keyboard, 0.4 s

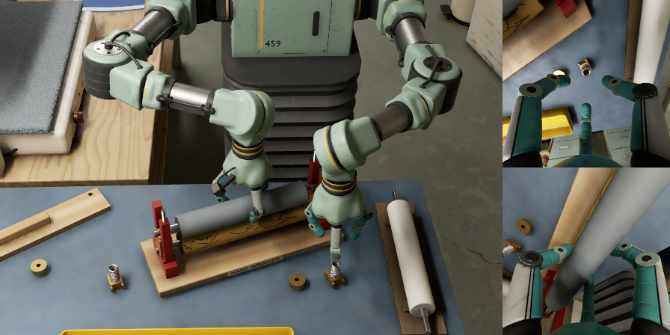R 0 1038 996, 0 100 0, -37 0 93, 62, tips 0 -32 147, 33 25 146, -34 25 146. L 167 1019 892, 7 100 3, 93 -7 37, 55, tips 0 35 146, 31 -18 147, -31 -18 146. Base. Camera 1148, 0 68 73, 100 -1 0

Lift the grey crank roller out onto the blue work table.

R> r20 s1 x16 middle 0 1 0 L> a1 r1
